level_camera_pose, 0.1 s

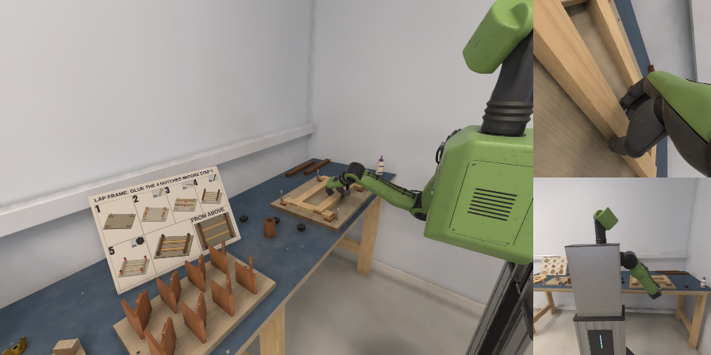R 330 524 1051, 35 83 42, -76 -1 65, 34, tips 15 22 124, 24 71 125, 6 72 125, -10 43 56. Base. Camera 567, -1 37 93, 100 3 0
R582631513535583542424499565034t500500500i500500500m500500500r500500500 B500500500

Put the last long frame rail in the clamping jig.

R582631513536583542424500565019t502524493i499488497m500487496r500499501
